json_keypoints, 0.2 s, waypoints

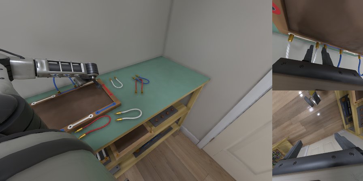R 300 -290 1054, 0 0 -100, 56 83 0, 110. L 334 632 905, -1 74 -68, -100 1 3, 28. Base. Head 35 41. Camera 108 49 1299, 61 44 -66, 58 -81 0
{"right": {"points": [299.8, -290.3, 1174.2, 263.0, -344.0, 1054.2, 336.4, -236.7, 1054.2]}, "left": {"points": [335.8, 543.9, 985.9, 310.1, 632.4, 905.4, 358.3, 631.9, 903.9]}, "base": [0.0, 0.0, 0.000], "head": [0.619, 0.722]}

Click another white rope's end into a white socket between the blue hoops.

{"left": {"points": [340.5, 518.5, 1005.7, 311.0, 606.2, 925.5, 358.8, 603.4, 919.5]}}
